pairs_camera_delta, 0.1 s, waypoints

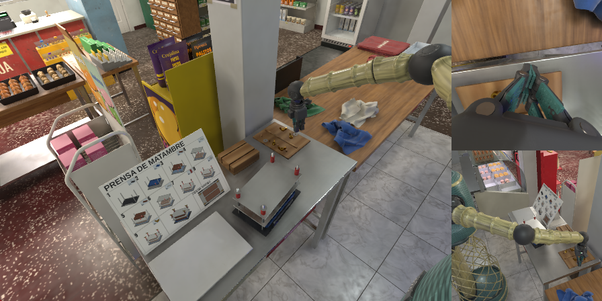R 381 -117 1272, 24 67 70, 29 64 -71, 0. Base. Camera 1722, -8 -72 -69

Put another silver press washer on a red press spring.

position x=+1 y=+11 z=+10 rotation rx=+0.0 ry=-0.5 rz=-0.9 grip=+1 | base forward=+0 left=+0 turn_left=+0.0
